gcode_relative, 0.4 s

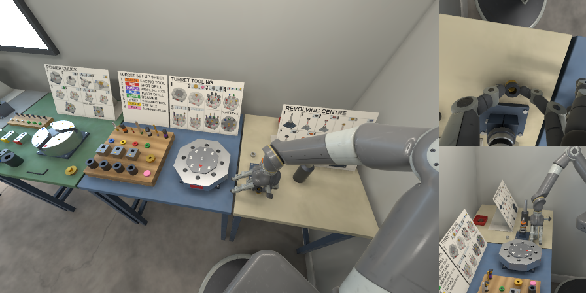R 363 330 879, -2 3 -100, -65 76 4, 29, tips 0 -28 176, 30 122 159, 0 24 178, -30 122 159. Base. Head 46 52. Camera -8 211 1637, 43 44 -79, 72 -70 0

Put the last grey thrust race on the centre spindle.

G91 G1 X1.9 Y1.6 Z55.1 A0.0 B0.0 C0.0 S13.1
M100 (thumb) 0.0 3.1 -1.1
M100 (index) 0.0 -8.2 6.2
M100 (middle) 0.0 -3.1 -1.5
M100 (ring) 0.0 -9.6 6.1
